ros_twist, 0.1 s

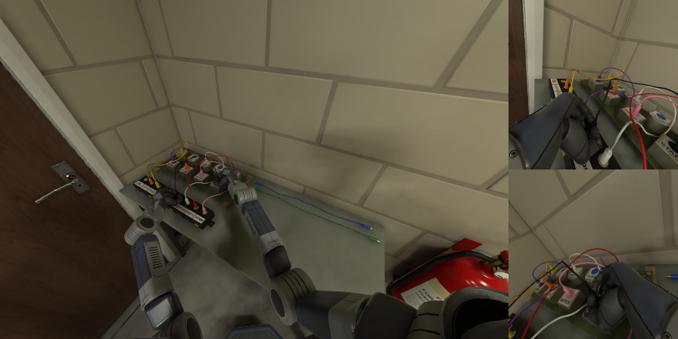R 685 119 82, 38 81 -45, 91 -42 3, 1, tips 19 35 106, 20 57 107, 6 45 65, -10 42 57, -22 42 52. L 624 278 56, 64 -52 -57, -70 -70 -14, 1, tips 18 -34 107, 19 -56 108, 7 -44 66, -10 -42 59, -22 -41 53. Base. Camera 117 -6 624, 75 -6 -66, -8 -100 0

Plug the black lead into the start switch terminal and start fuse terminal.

right_twist: {linear: {x: -0.001, y: -0.005, z: -0.009}, angular: {x: 0.00, y: 0.00, z: 0.00}}
right_gripper: {position: 0.000}
right_thumb: {thumb_x: -0.004, thumb_y: -0.016, thumb_z: -0.004}
right_index: {index_x: 0.000, index_y: 0.000, index_z: 0.000}
right_middle: {middle_x: 0.000, middle_y: 0.000, middle_z: -0.012}
right_ring: {ring_x: 0.000, ring_y: 0.000, ring_z: 0.000}
right_little: {little_x: 0.000, little_y: 0.000, little_z: 0.000}
left_twist: {linear: {x: 0.008, y: 0.007, z: -0.008}, angular: {x: 0.00, y: 0.00, z: 0.00}}
left_gripper: {position: 0.000}
left_thumb: {thumb_x: 0.001, thumb_y: -0.011, thumb_z: -0.011}
left_index: {index_x: 0.010, index_y: 0.010, index_z: -0.001}
left_middle: {middle_x: 0.000, middle_y: -0.011, middle_z: -0.016}
left_ring: {ring_x: 0.000, ring_y: 0.000, ring_z: 0.000}
left_little: {little_x: -0.002, little_y: -0.008, little_z: -0.009}
cmd_vel: {linear: {x: 0.000, y: 0.000}, angular: {z: 0.00}}
